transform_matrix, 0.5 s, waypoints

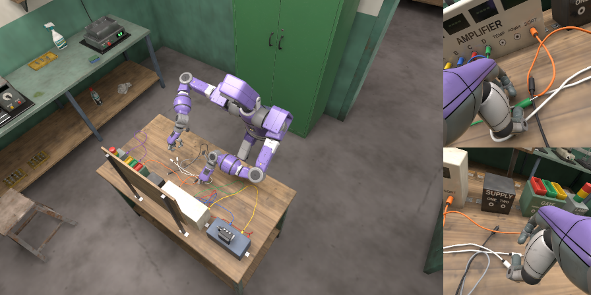R 422 -351 944, 10 22 -97, 91 -42 0, 11, tips 17 28 106, 17 65 108, 7 44 74, -10 40 66. L 467 -111 829, 3 -22 -98, -99 -13 0, 11, tips 17 -28 106, 18 -66 108, 7 -43 74, -10 -40 66. Base. Camera 1032 621 2427, -43 -40 -81, -59 80 -8
right matrix: 0.410 0.907 0.096 0.422 0.881 -0.421 0.215 -0.351 0.236 -0.003 -0.972 0.944; gripper: 0.011; thumb: 0.017 0.028 0.106; index: 0.017 0.065 0.108; middle: 0.007 0.044 0.074; ring: -0.010 0.040 0.066
left matrix: 0.131 -0.991 0.033 0.467 -0.967 -0.135 -0.218 -0.111 0.221 -0.003 -0.975 0.829; gripper: 0.011; thumb: 0.017 -0.028 0.106; index: 0.018 -0.066 0.108; middle: 0.007 -0.043 0.074; ring: -0.010 -0.040 0.066
base: 0.000 0.000 0.000

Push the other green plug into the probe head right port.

right matrix: 0.410 0.907 0.097 0.422 0.881 -0.421 0.215 -0.351 0.236 -0.003 -0.972 0.945; thumb: 0.017 0.029 0.106; index: 0.017 0.066 0.108; ring: -0.010 0.040 0.065
left matrix: 0.128 -0.991 0.035 0.468 -0.964 -0.133 -0.230 -0.114 0.233 -0.004 -0.972 0.814; thumb: 0.017 -0.028 0.107; middle: 0.007 -0.044 0.073
